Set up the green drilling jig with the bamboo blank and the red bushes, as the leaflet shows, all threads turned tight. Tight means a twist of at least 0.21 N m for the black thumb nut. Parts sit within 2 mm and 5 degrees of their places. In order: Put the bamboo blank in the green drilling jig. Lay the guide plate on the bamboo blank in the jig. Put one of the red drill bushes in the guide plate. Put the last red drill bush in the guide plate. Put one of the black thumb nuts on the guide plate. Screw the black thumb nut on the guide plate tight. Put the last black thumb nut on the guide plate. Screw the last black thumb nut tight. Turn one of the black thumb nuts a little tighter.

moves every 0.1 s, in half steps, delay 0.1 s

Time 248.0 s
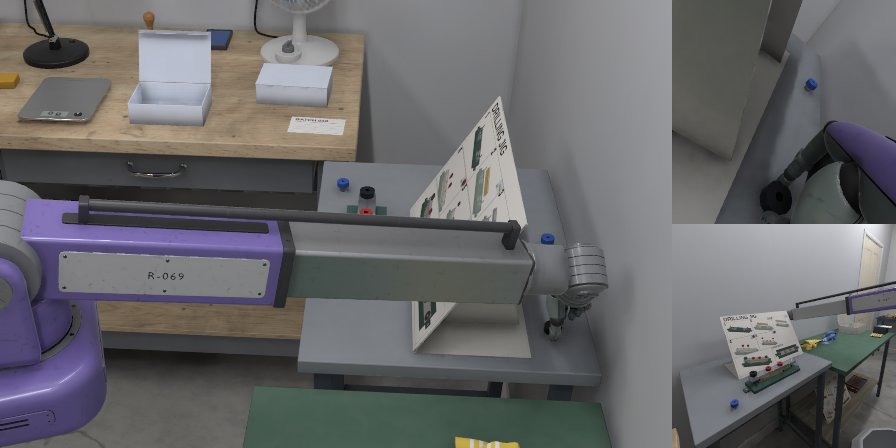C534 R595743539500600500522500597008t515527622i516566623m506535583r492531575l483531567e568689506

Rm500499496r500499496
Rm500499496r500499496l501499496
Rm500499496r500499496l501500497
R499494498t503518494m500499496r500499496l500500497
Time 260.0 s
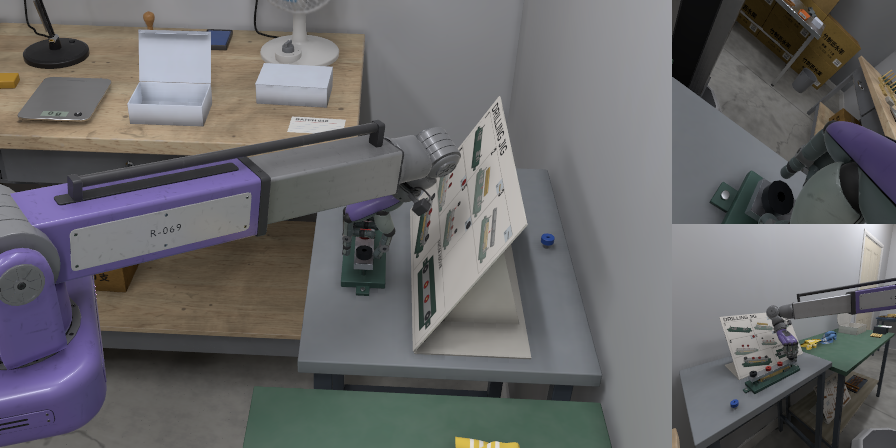C534 R516731574500600501400500506019t515525622i515580623m507537586r492531578l482532570e523677561

Rt500503500
Rt500503500
R498498497500500500500t500500499i500495500
Rt500505498i500490500m500499499r500499498l501500499
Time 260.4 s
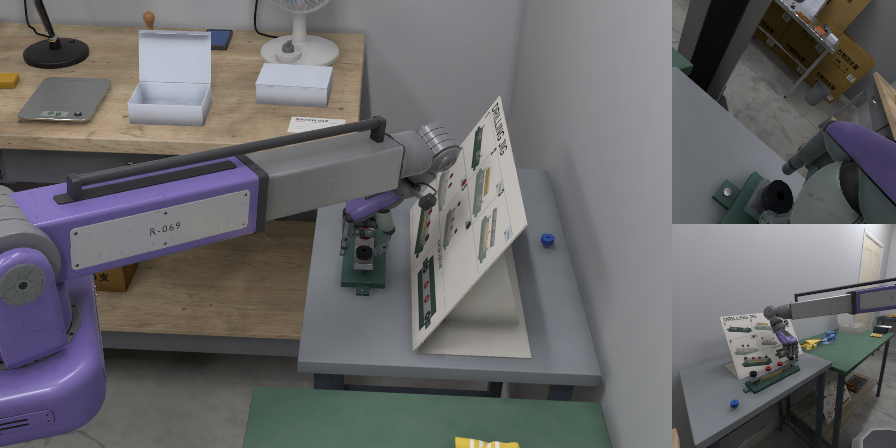C534 R516730574500600500400500500019t515527622i515585623m507537586r492531578l482532570e524677563

R498498497500504500500t501511496i501484499m500498496r500499496l501499496
R500498497500540500500t501517495i501482499
R498498497500584500500m500498496r500499496l502499496
R496498498502612499500t502517495i501489498m500498496r500499496l502500496
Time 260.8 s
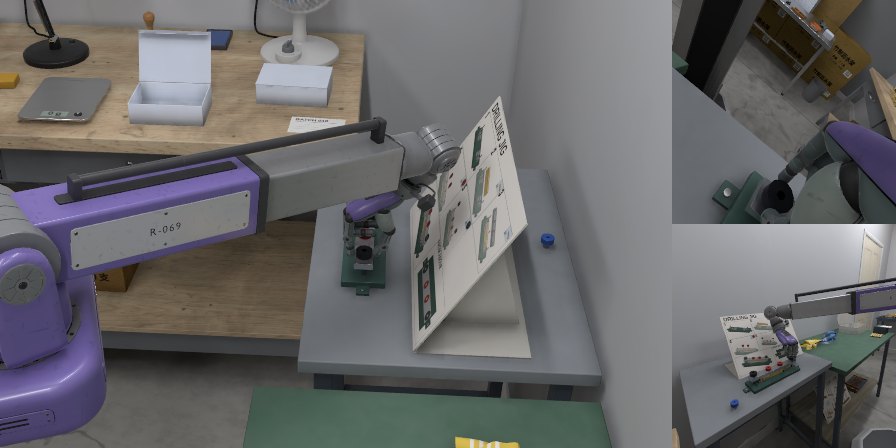C534 R516731574500600499400500509008t515530621i516570623m507535583r492531575l482532567e524677561

R495496496502620499500t504519494i501487497m500498496r500499496l502500496
R496496498503622500500i501487497m500499496r500499496l501499496
R496498498503620500500t505520494m500499496r500499496l500499496
R497498500502622499500m500499496r500499496l500499496
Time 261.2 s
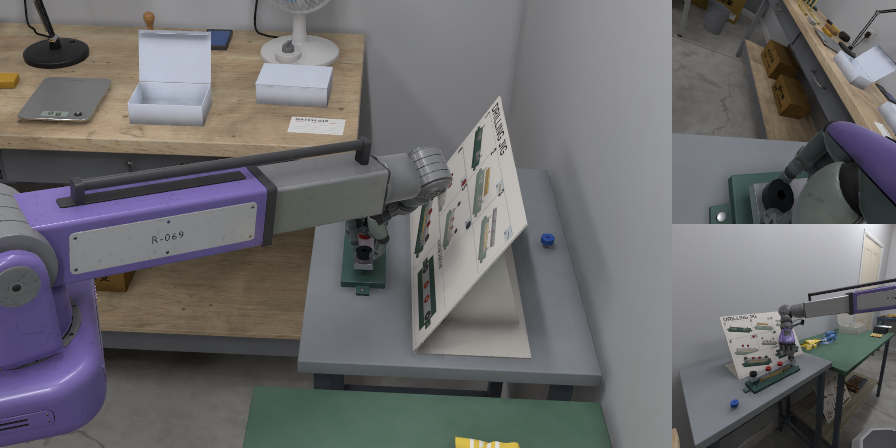C534 R516731573500600499435501576005t513531621i516568622m507533579r492529572l484531562e516677543

R497498500502622499500m500499496r500499496
R497498500502620499500m500499496r500499496l500501498
R497498500502620496500
R498498501502618496500m500500497r500500497l500501499
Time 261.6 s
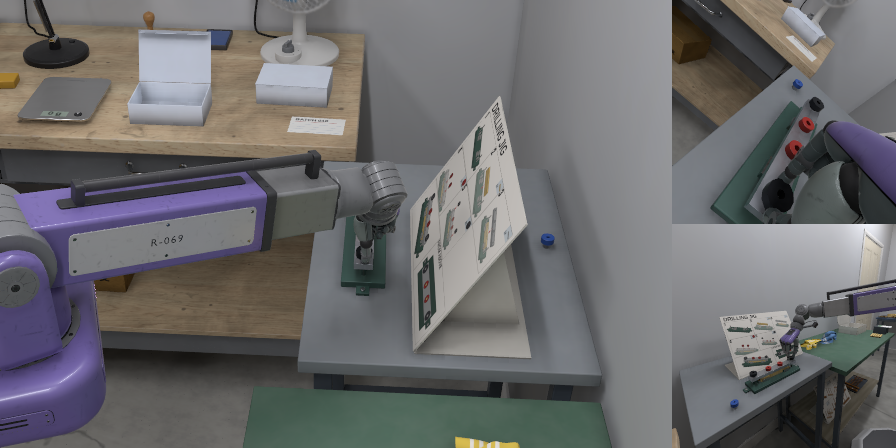C534 R516731573498600499511501599004t514531622i516568622m507532574r492528567l483530558e496676533

R498498501502614496500
R500498503502608496500
R501498502500606497500t505519493m500500498r500501498
R501498502500608497500
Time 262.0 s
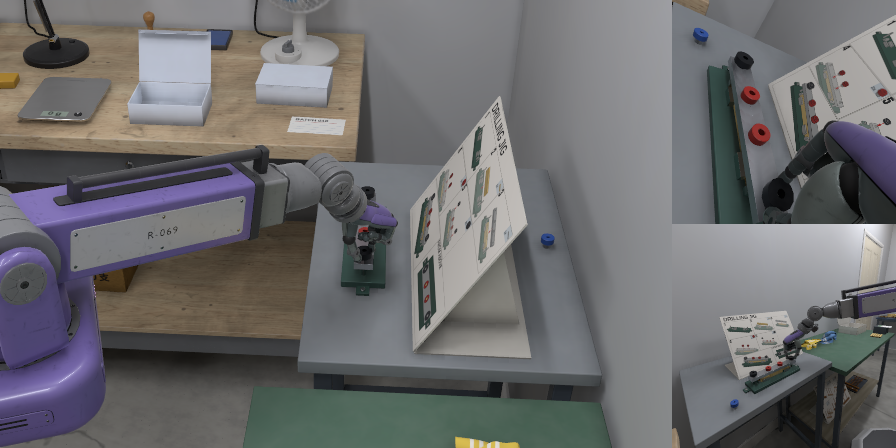C534 R516731573498600500577501564004t514531622i516569623m507532571r492528565l483531557e478676537

R501498502500614497500
R503498500499618496500
R503498500498620497500
R504498499496622498500
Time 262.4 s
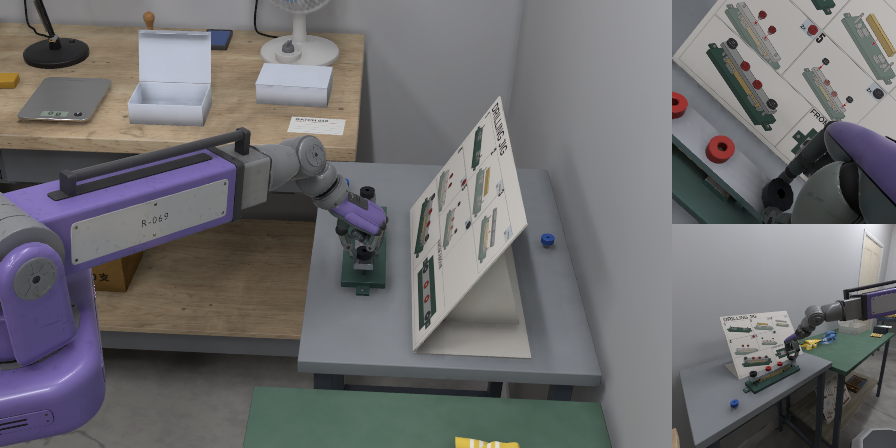C534 R515731573499600501600501494004t515531622i516569623m507532570r492529564l483531556e471676552

R504498499497622500500
R504498499497622500500
R503498498497622500500
R505498497497620500500
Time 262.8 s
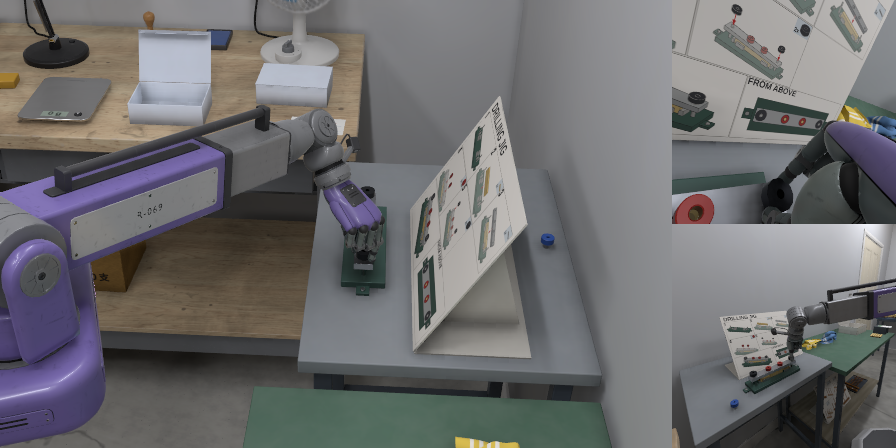C534 R515731574500600501555501417004t515531622i516569623m507532570r492529564l483531556e483677576

R504498495498620501500
R504498495498600501500
R502498496498558501500
R501498494498522501500
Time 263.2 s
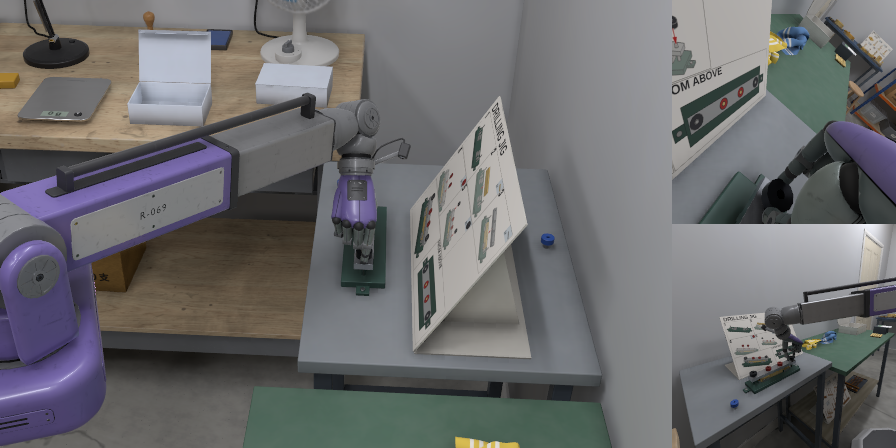C534 R516731574501600501492501400004t514531622i516568622m507532570r492529564l483531556e497677583

hold
hold
R501496494t504516494i501490498
Rt502506498i501496499
R500494493t500499500i500501500r500500501
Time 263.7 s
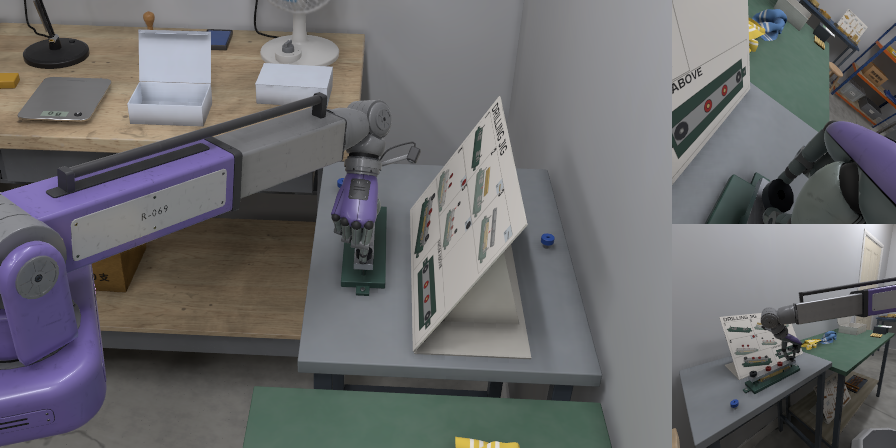C534 R516731574500600500483500401005t514531622i515569622m507532570r492529564l483531556e500677583

Rr500500501
Ri500502500r500500499
R500500497500492500500t501501499r500500499
R499500498500454500500t501500499i500503500
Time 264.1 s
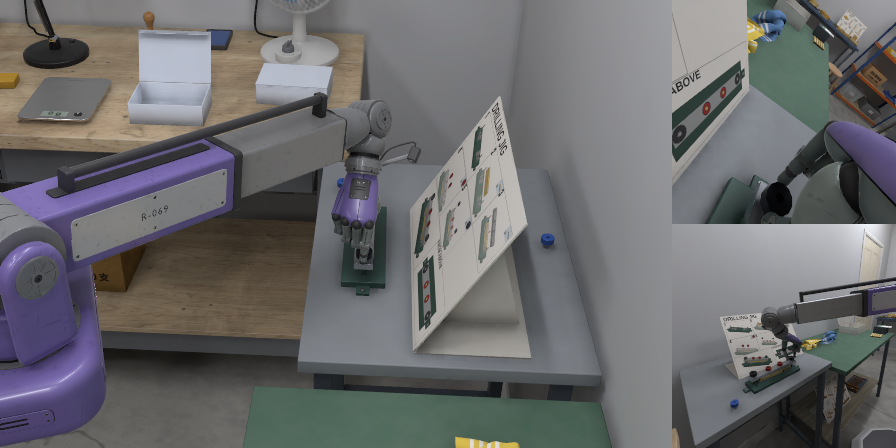C534 R516730573500600500483500402009t513527622i516569622m507532570r492529565l483531557e500677583

R499500498500414500500t501494499i499507500m500500503r500500503l500500502
R496498498500388500500t501490500i499508501m500502510l500499506
R498498497500380500500t501490500m500501511r499502509l499500506
R499496498502380499500t501495500i500502500m499502511l499501509
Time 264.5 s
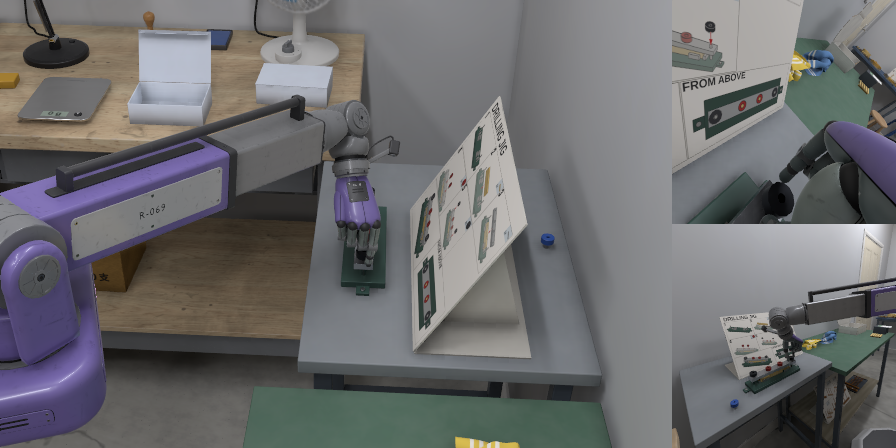C534 R516731573500600500530500405017t514522622i515576623m507532573r492529567l483531559e488677579

R499496498500380497500t501500500i500499500m499502505r499501505
R499496498500380497500i500498500m499503505r500501505l500501506
R498498497502378499500m500501503r500501503l500501502
R498498497502380499500m500501503r500501503l500501502
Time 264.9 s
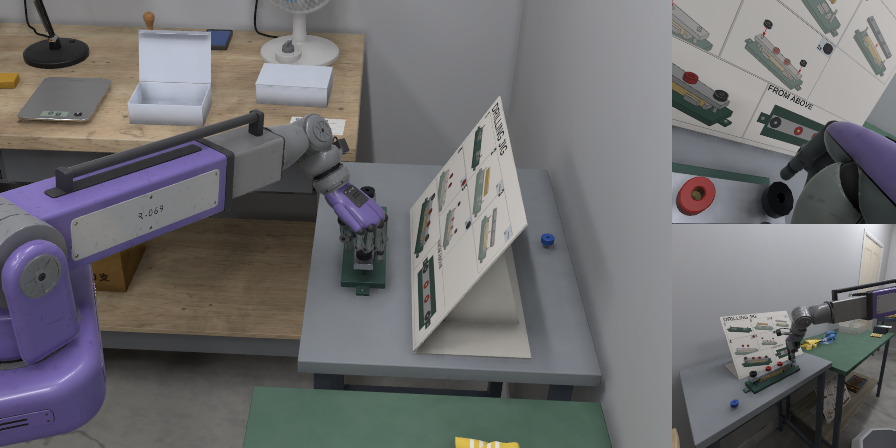C534 R516731574499600499590500456023t515518622i515578623m506535583r492530575l482532567e474676563

R498498497504380499500m500501502l500501502
R500496497504386499500l500500503
R502496496504392499500
R500496497503396498500
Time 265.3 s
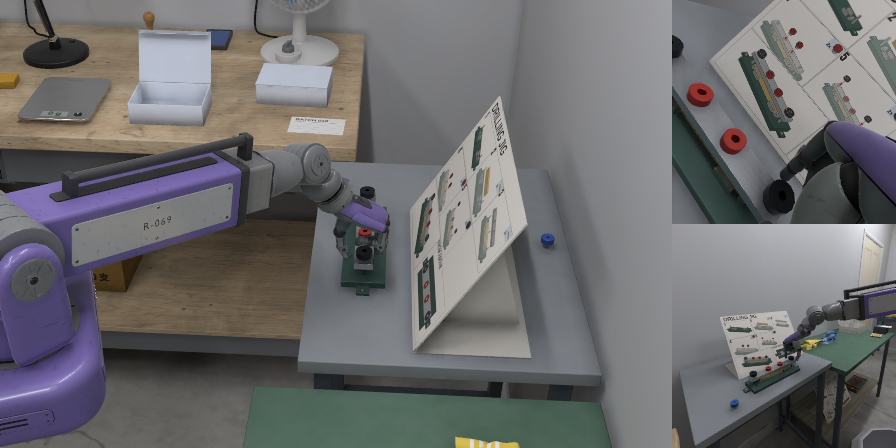C534 R516731573499600499594502535023t515518622i515577623m506536586r492531578l482533570e474676544

R500496497504394499500
R503496498503388500500
R503496498504382502500
R502496499504380502500
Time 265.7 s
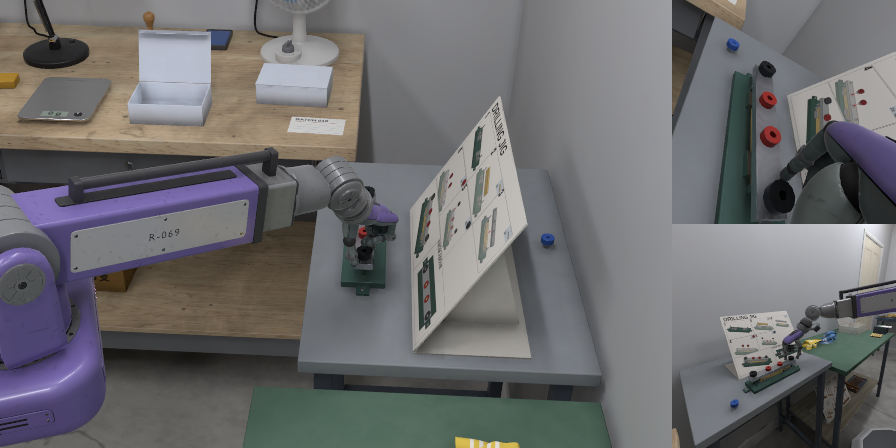C534 R516731573500600498547502588023t515519622i515577623m506536587r492531579l482532571e486676534

R502496499504380502500
R502496499502380503500t500503500i500491500
R502496499501380502500t500504500i500490499
R502496499500378503500i500490499
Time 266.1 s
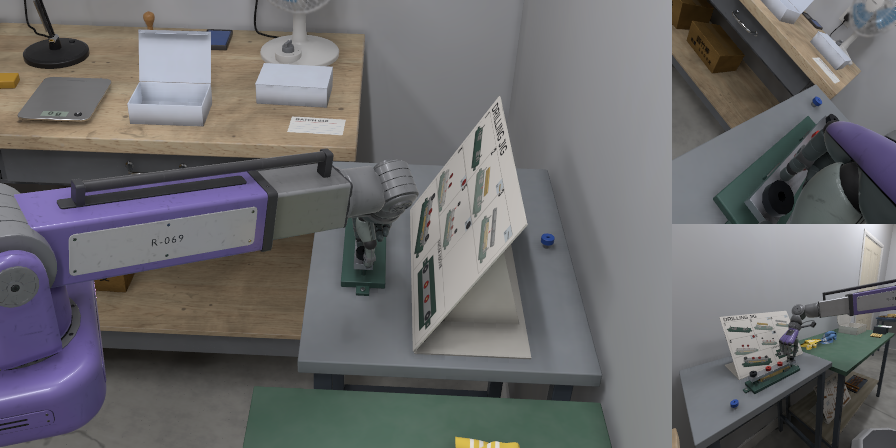C534 R516731573501600499469501595022t515519622i515575623m506536587r492531579l482532571e506677536

R500498497500380503500t500504500i501494499
R500498497500378503500i500503500
R500498497500380503500t499504500
R502496499498404504500t500504500i500503500
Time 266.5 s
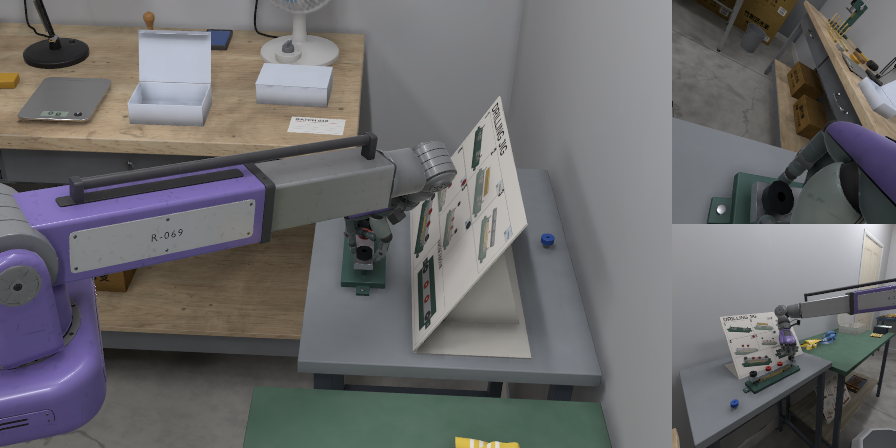C534 R516731573501600500409501542014t515523622i515568623m506536587r492531579l482532571e521677551

R500496500497448502500t500504500i500503500
R499496498498482501500t500504500i500503500
Rt500504500i500504500
Rt500499500
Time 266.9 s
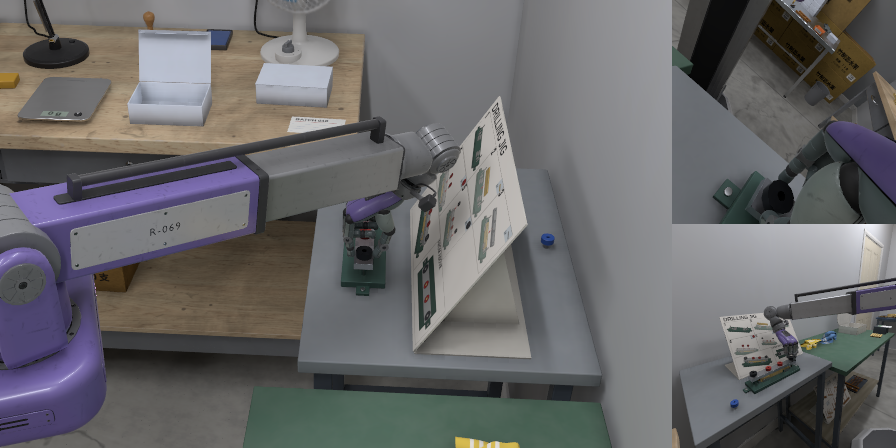C534 R516731573500600500400500500012t515527622i515572623m506536587r492531579l482532571e524677563

Rt500505499i500496500m500499499r500500498l501500499
R499498498500514500500t501510497i501489499m500498496r500499496l501499497
R499498498500554500500t502517494i502482497l502499496
R498498497500594500500t502517494i502485497m500498496r500499496l502499496
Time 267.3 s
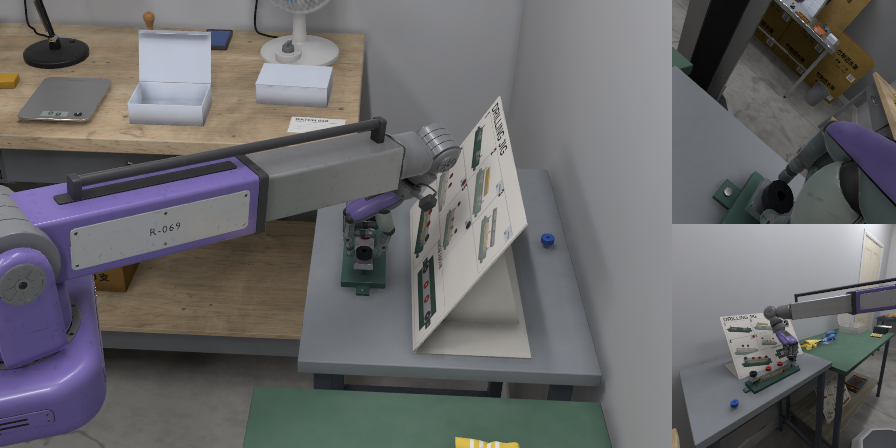C534 R516731574500600500400500503009t515529622i516570623m506536586r492531577l482532570e524677562

R497498495500616500500t502517494i501486497m500498496r500499496l502500496
R498498497502620499500i501486497m501498496r500499496l501499496
R496498498502622499500t503517494m501499496r500499496l501499496
R497496500502622499500m500499496r500499496l501499496
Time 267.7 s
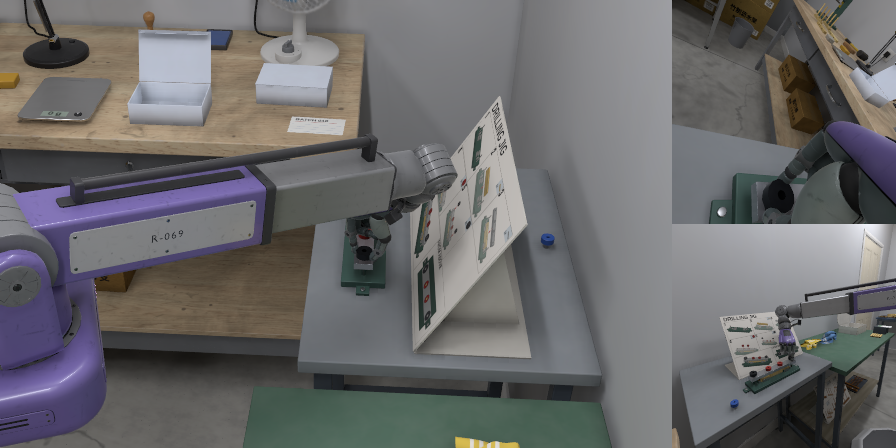C534 R516731573500600499425501566005t514531621i516568622m506533581r492530573l483531564e518677546

R497496500502622499500t504517494m500499496r500499496l501500497
R499498498503620498500m500499496r500499496l501500497
R499498498502622496500m500499496r500499496
R499498498500620497500
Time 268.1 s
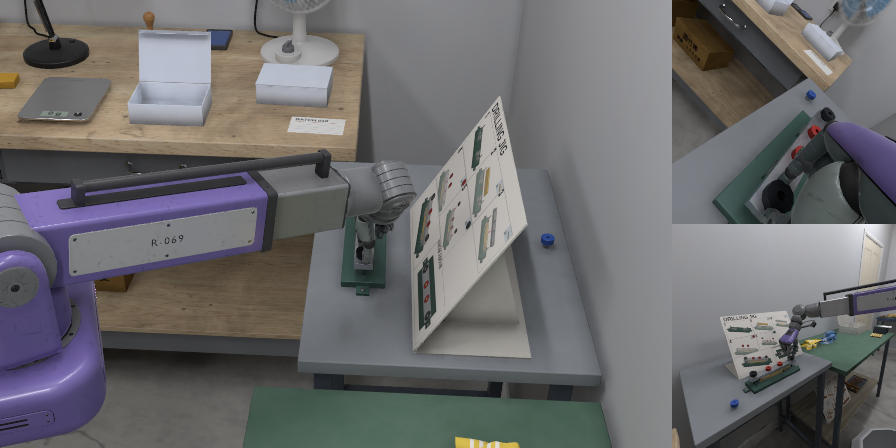C534 R516731573499600499496501600005t515530622i516567622m507532576r492529569l484530560e500677533

R497498500500616497500m500500497r500500496l500501499
R500498500502610496500
R500498500502606496500
R500498500500606497500m500501498r500500497l500501500
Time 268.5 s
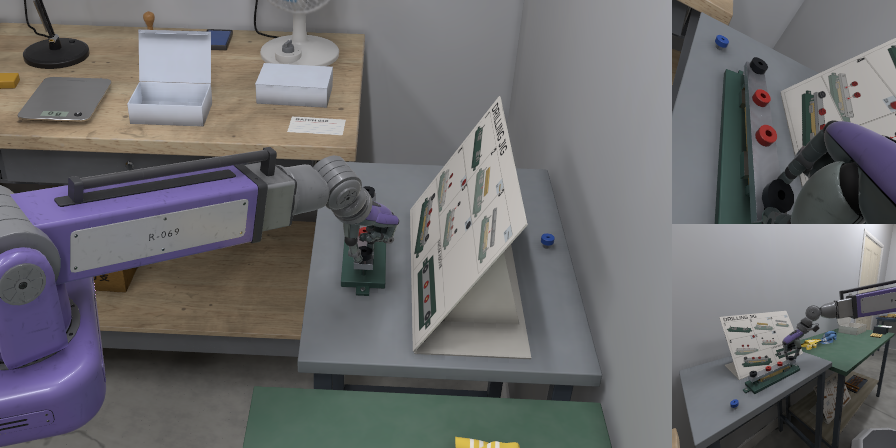C534 R516731573498600499568502573004t515530621i516568622m507532572r492528566l483530557e481676536

R500498500499610498500
R500498500498616497500
R502498499498620497500
R503498500498622497500
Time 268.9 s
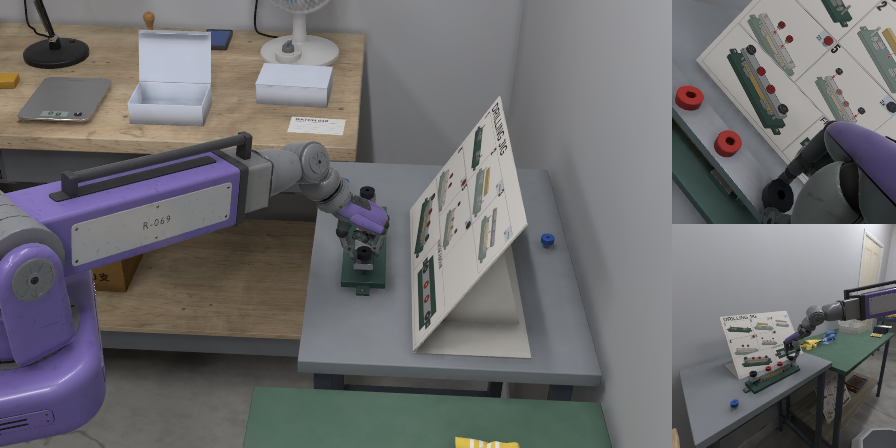C534 R516731573498600501600502508005t515530621i516568622m507533570r492528564l483531557e472676549

R502498499499620498500
R502498499499620498500
R503498498497620500500
R503498498498620501500
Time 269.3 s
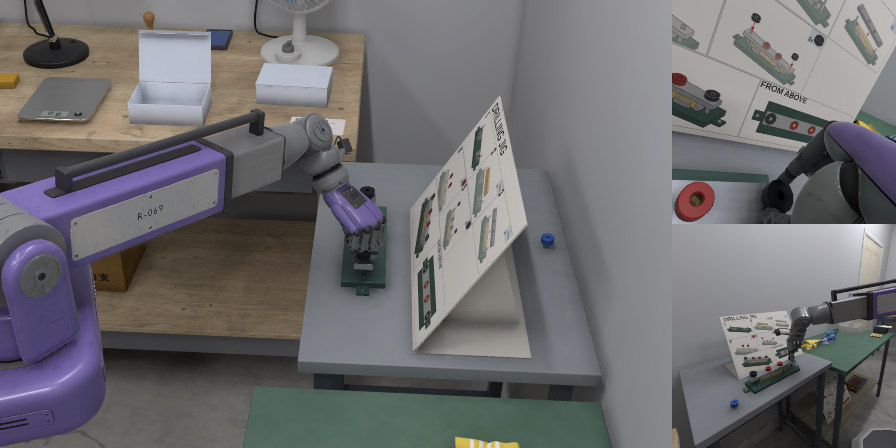C534 R516731574500600502574501433005t515530622i516567622m507533570r492528564l483531557e477677569

R503498498498622501500
R502498496498620501500
R500496497497590502500
hold
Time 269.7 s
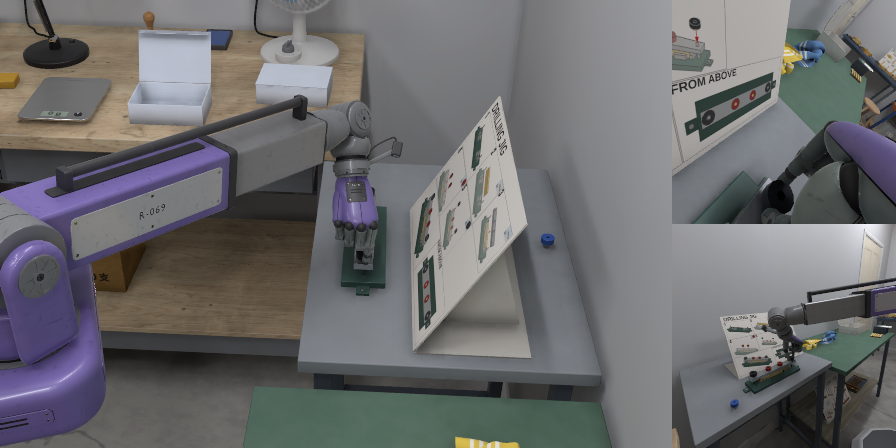C534 R516731574501600501502501400005t515530622i516567622m507533570r492528564l483531557e494677582

R499498496500514503500
R499498496
hold
Rt503511497i501492499
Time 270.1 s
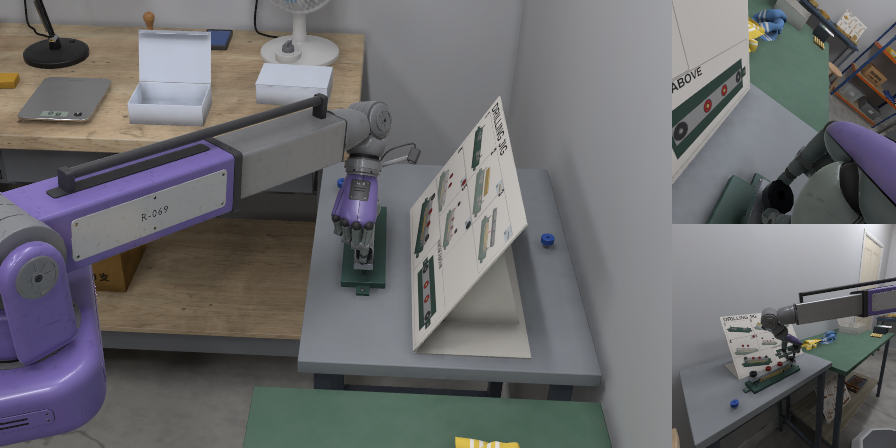C534 R516731574500600500482500402005t515530622i516567622m507533570r492528564l483531557e500678583

R499496496t500503500i500498500r500500499
R499494496t500499500i500501500r500500501
Rr499500500
Rt500500499i500501500r500500499
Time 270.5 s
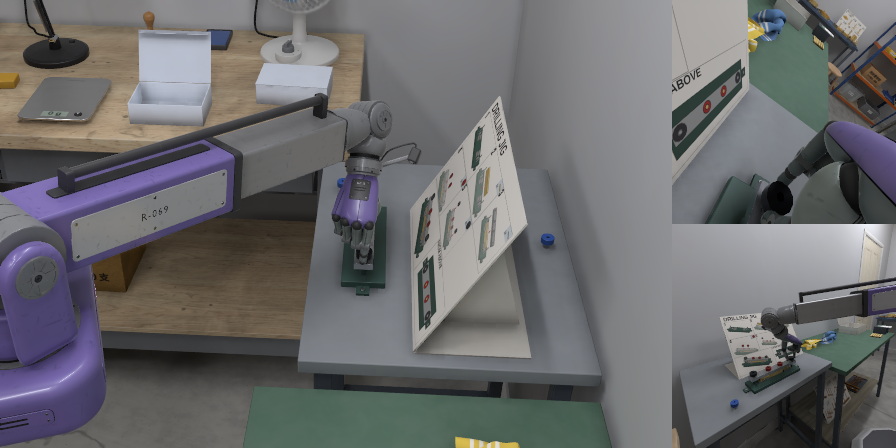C534 R516731573500600500482500402008t514527622i516568623m507533570r493528564l483531557e500677583

Rt501500499i500502500r500500499
R499498498500486500500t501498499i500504500
R499500498500446500500t501492500i500507501m500500505r500500503l500499504
R499500498502406499500t501491500i500507500m500501505r499501509l500500504
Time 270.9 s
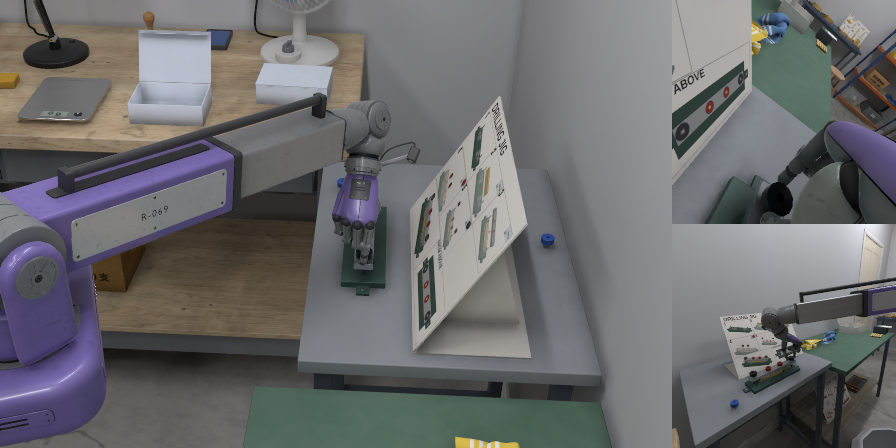C534 R516731573500600500489500401011t515526621i516571623m507533570r493528564l483531557e500677583

R498498497502384499500t500494500m499502511l499500507
R498496497500380497500t500498500m500501506r499501505l500500505
R498496497499378498500i500499500m500501504r500502506l500501509
R499496498500380497500m500501503r500502505
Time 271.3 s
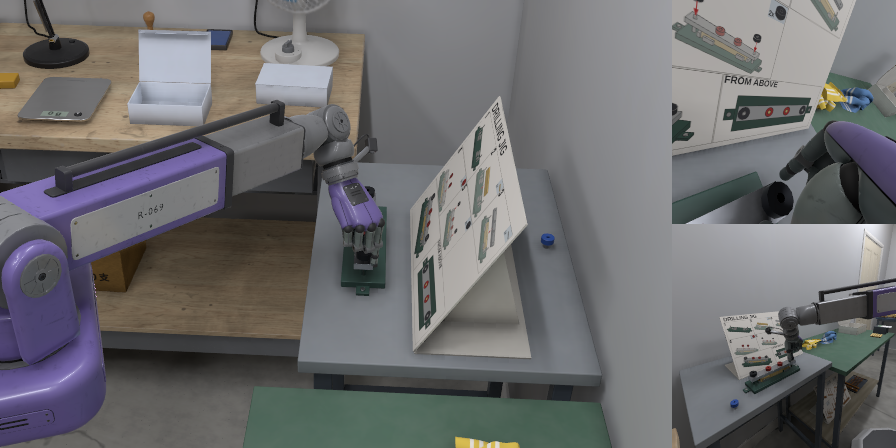C534 R516731573500600500561500421022t515519621i516577623m507534580r492529573l482531564e483677575

R499498498502382499500i499499500r500501503l500501502
R498498497502382499500m500501503r500501501l500501502
R498498497502380499500m500501503l500501502
R498498497503382498500m500501503
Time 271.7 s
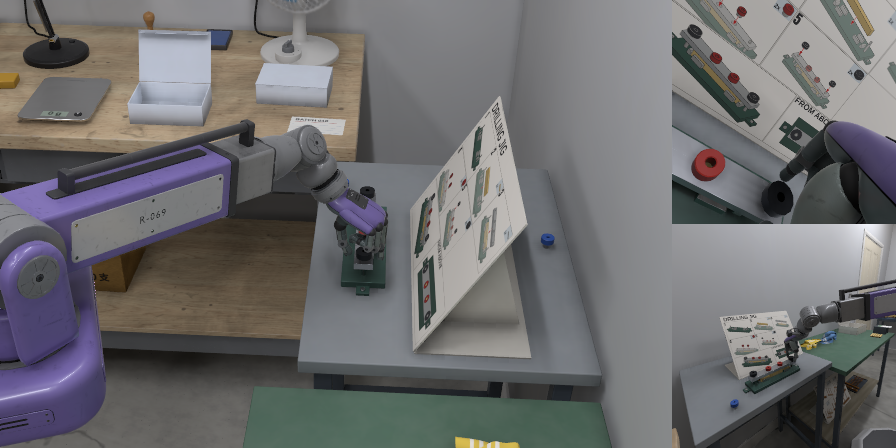C534 R516731574499600499599501490022t515519622i515576623m507535583r492531578l482532569e472676557

R500496497504386499500m499501503
R502496496504392499500
R503496498504394499500m500501502l500500501
R502496496503392500500
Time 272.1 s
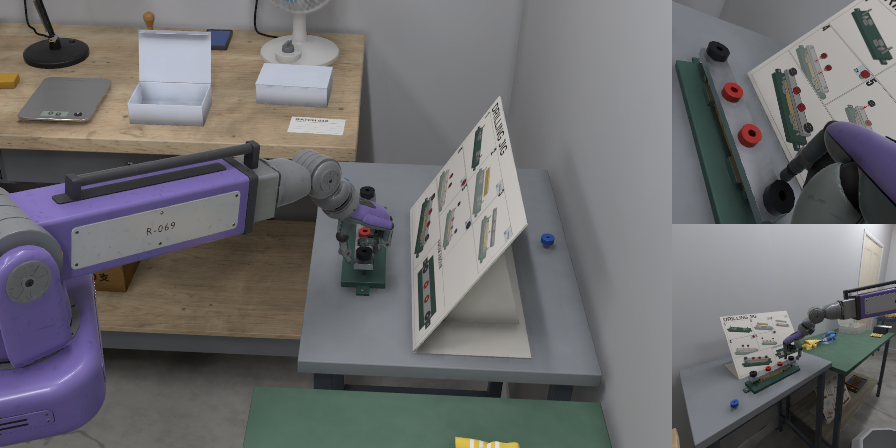C534 R516731573499600499579501561022t515519622i515576623m506536586r492532578l482532570e476676540

R503496498503388500500
R502496499504384502500
R502496499504380502500
R502496499504380502500i500496500
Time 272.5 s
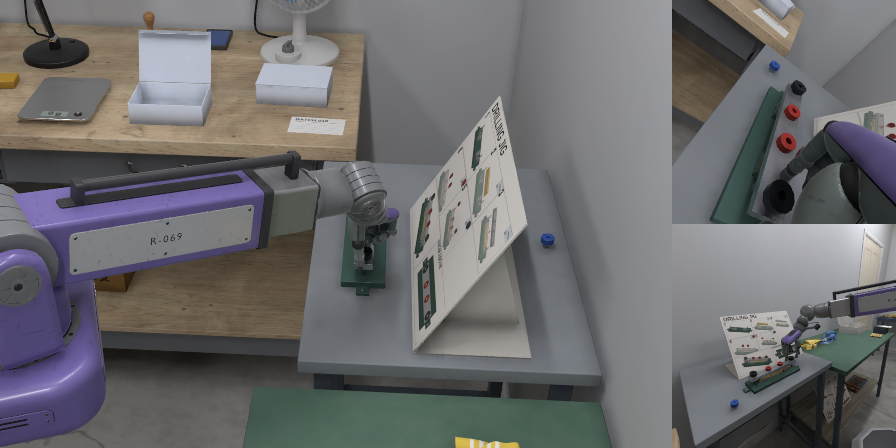C534 R516731573500600499515501599023t515519622i515576623m507537587r492532578l482532570e492676533

R502496499502380503500t500503500i501488499
R502498499502380503500t500504500i501488499
R502498499500380503500
R500496497500380503500t500504500i500501500
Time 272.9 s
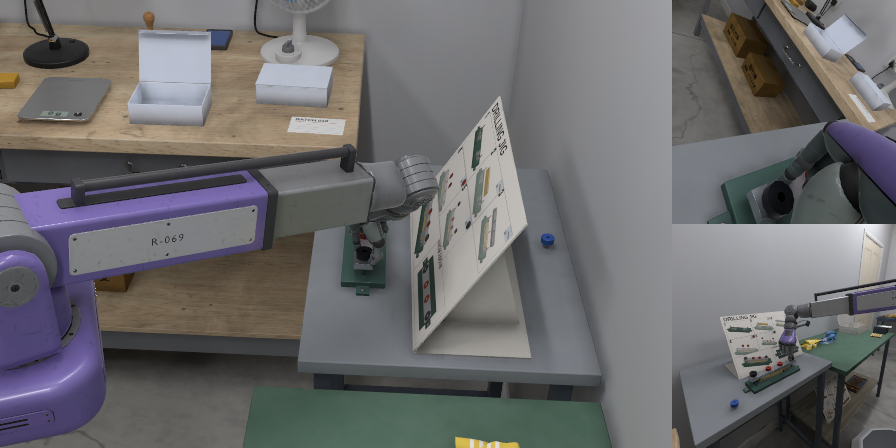C534 R516731574501600500438500579016t515521622i515567623m507537587r492532578l482532570e512677539

R500496497500380503500
R500496497498382501500t500503500i500501500
R500496497498412501500t500504500i500501500
R499496498497456502500t500504500
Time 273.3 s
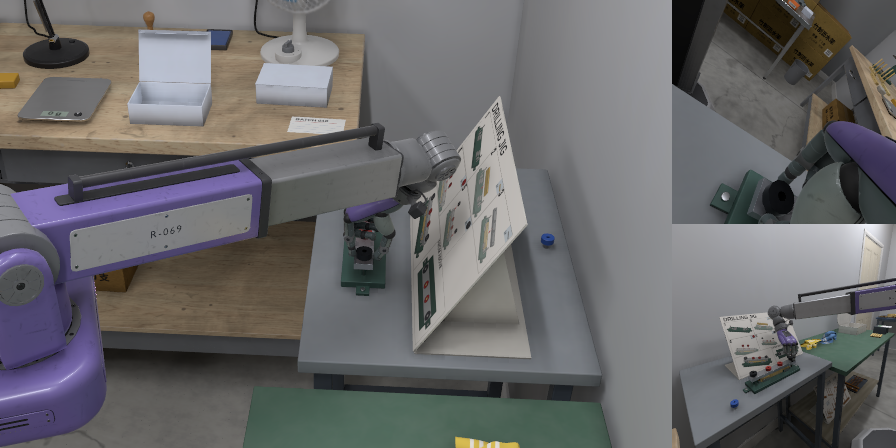C534 R516731573501600501401501511013t515525622i515569623m507537587r492532578l482532570e523677557

Rt500504500i500501500
R499498498498498501500t500504500
Rt500501500i500499500
Rt500505498i501494499m500499498r500499498l500500499
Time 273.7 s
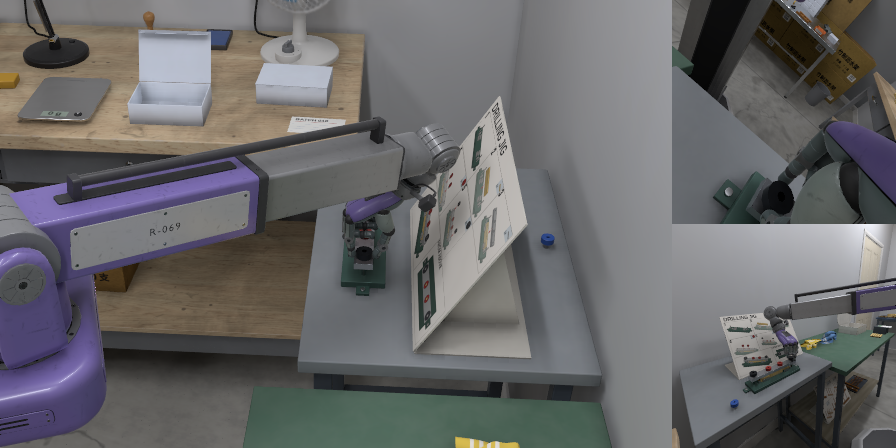C534 R516731573500600500400500500010t515528622i515570623m507537587r492532578l482532570e524678563

Rt501511496i502488498m500498496r500499496l501499497
R499498498500520500500t501517494i502483496m500498496l502499496
R500498497502564499500m500498496r500499496l502499496
R499498496502600499500m500498496r500499496l502499496
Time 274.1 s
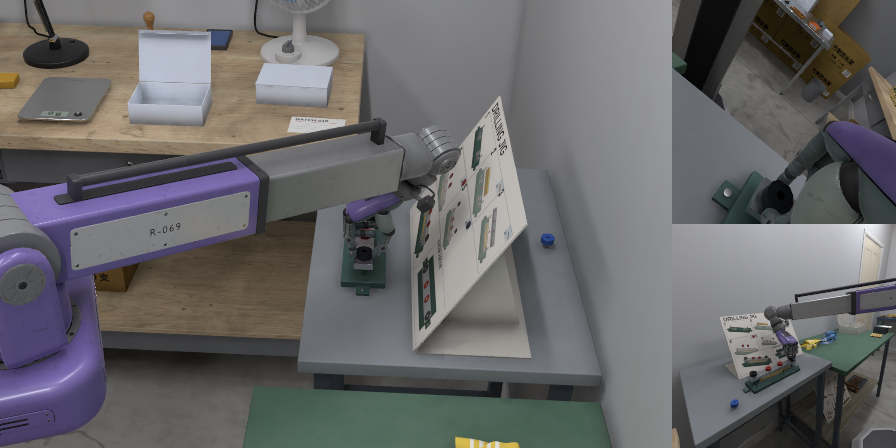C534 R516731574500600499400500509007t515529621i516567622m507535584r492531575l483531567e524678562

R498498497502616499500t502515495m500498496r500499496l501499496
R499498498500620500500m500499496r500499496l501499496
R499498498502622499500t503516495m500499496r500499496l501499496
R499498498502622499500m500499496r500499496l501500497
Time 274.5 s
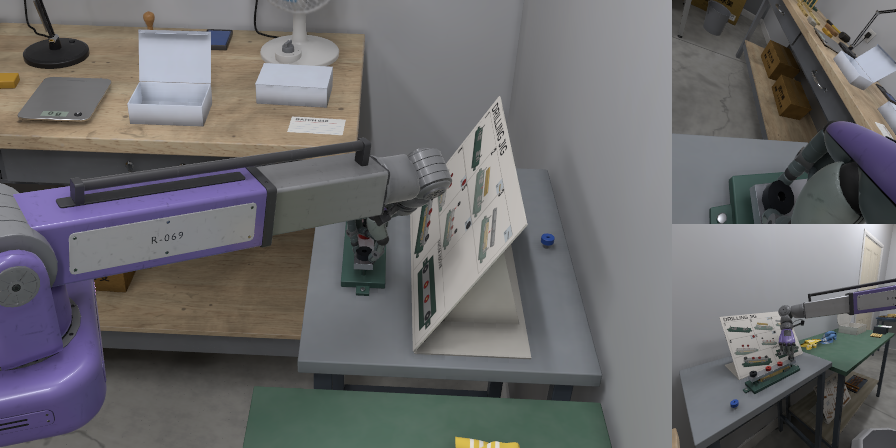C534 R516731573499600498435501576006t515529621i515567622m507533579r492530571l484530562e518677545

R499498498503620498500m500499496r500499496
R500498497502620499500m500499496r500499496l500501499
R500498497500620497500m500499496r500499496l500501499
R499498498500616497500
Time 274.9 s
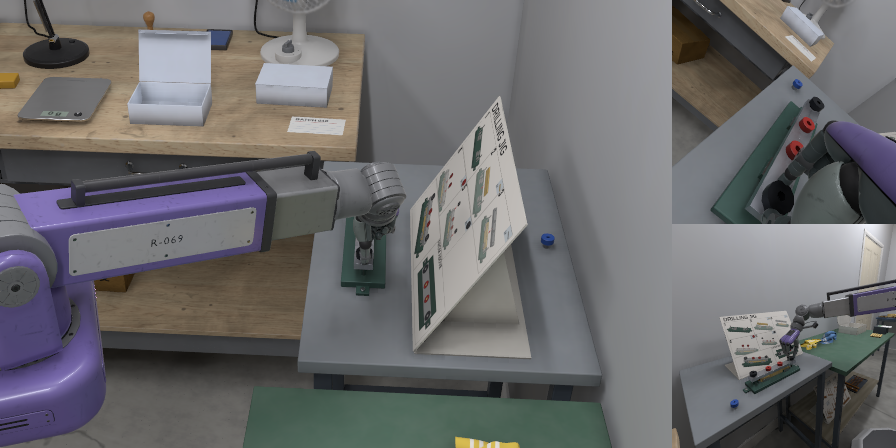C534 R516731573498600499511501599005t515529621i515567622m507532574r492528567l484530559e499677533

R499498498502610496500m500500497r500500497l500501499
R499498498502606496500
R499498498499604496500
R499498498498604497500m500501498r499501498
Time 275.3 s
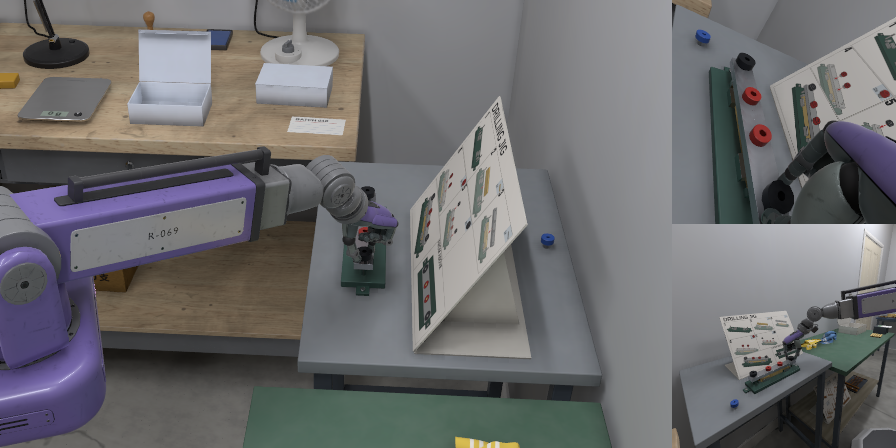C534 R516731573498600501576501565005t515530621i515567622m507532571r492528565l483531557e480676536

R500498500498610497500
R502498499499616498500
R502498499498620497500
R502498499498620497500
